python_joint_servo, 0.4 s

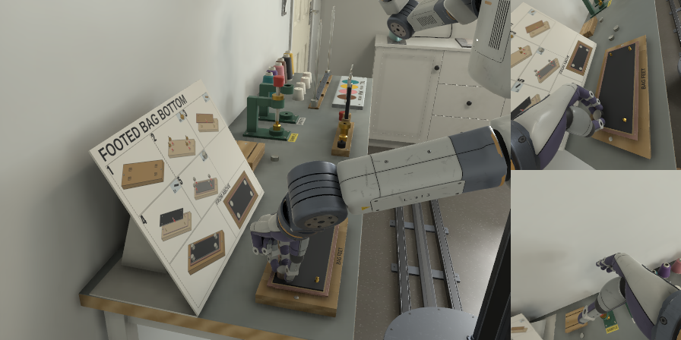R joints 39 64 3 116 -113 84 -91, 543 -362 459, 49 66 -57, 75 -65 -11, 96, tips 15 -12 123, 21 106 124, 4 106 125, -13 107 122, -28 104 102. L joints 57 62 -74 65 120 -59 -79, 558 424 42, 1 0 -100, -43 90 0, 14, tips 16 -33 124, 24 -62 125, 6 -63 125, -10 -43 56, -22 -41 51. Torso joints 781. Base. Camera 576 1036 515, 5 -90 -43, -100 -6 2
right.servo_j([0.682, 1.114, 0.061, 2.032, -1.970, 1.461, -1.585])
right.gripper.move(0.096)
right.move_thumb(0.015, -0.012, 0.123)
right.move_index(0.021, 0.106, 0.124)
right.move_middle(0.004, 0.106, 0.125)
right.move_ring(-0.013, 0.107, 0.122)
right.move_little(-0.028, 0.104, 0.102)
left.servo_j([1.002, 1.077, -1.296, 1.129, 2.100, -1.026, -1.387])
left.gripper.move(0.014)
left.move_thumb(0.016, -0.033, 0.124)
left.move_index(0.024, -0.062, 0.125)
left.move_middle(0.006, -0.063, 0.125)
left.move_ring(-0.010, -0.043, 0.056)
left.move_little(-0.022, -0.041, 0.051)
torso.move(0.781)
base.move(0.000, 0.000, 0.000)

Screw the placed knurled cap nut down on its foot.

right.servo_j([0.682, 1.114, 0.060, 2.031, -1.970, 1.461, -1.586])
left.servo_j([1.169, 0.679, -1.331, 0.487, 1.920, -1.725, -2.311])
left.gripper.move(0.000)
left.move_thumb(0.014, -0.038, 0.123)
left.move_index(0.023, -0.059, 0.124)
left.move_middle(0.006, -0.059, 0.123)
left.move_ring(-0.010, -0.042, 0.057)
left.move_little(-0.021, -0.040, 0.052)
